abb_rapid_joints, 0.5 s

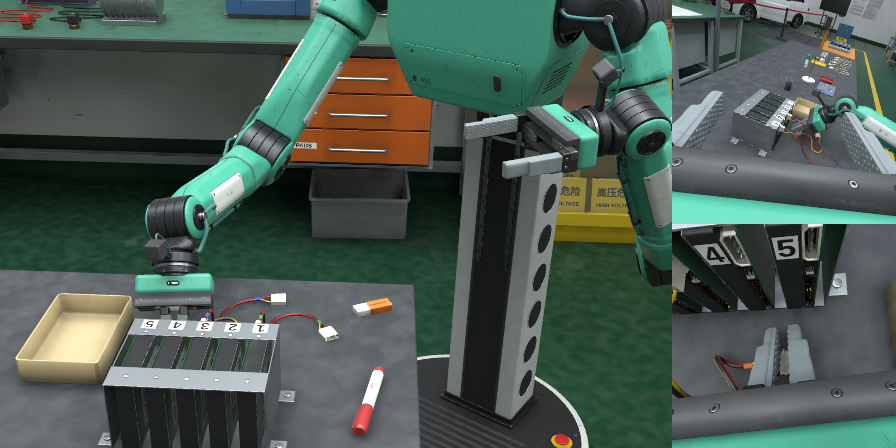R joints 38 11 -30 69 -140 59 -21, 775 -90 866, 50 43 -75, 66 -76 0, 9. L joints 4 22 18 139 -113 63 -15, 511 256 1196, 80 -60 -7, -60 -80 5, 110. Torso joints 729. Camera 1448 716 1607, -71 -54 -45, -61 79 1
T_ROB_R: MoveAbsJ [37.6,11.0,-29.8,69.1,-140.2,58.9,-20.9], vmax, fine, tool0;
T_ROB_R: g_MoveTo 8.9;
T_ROB_L: MoveAbsJ [3.9,21.8,17.9,138.6,-113.2,62.9,-15.3], vmax, fine, tool0;
T_ROB_L: g_MoveTo 110.0;
Set_torso [728.8];

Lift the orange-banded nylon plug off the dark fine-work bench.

T_ROB_R: MoveAbsJ [37.1,12.5,-29.6,71.1,-142.2,61.6,-17.0], vmax, fine, tool0;
T_ROB_R: g_MoveTo 9.4;
T_ROB_L: MoveAbsJ [3.9,21.8,17.8,138.5,-113.2,62.9,-15.3], vmax, fine, tool0;
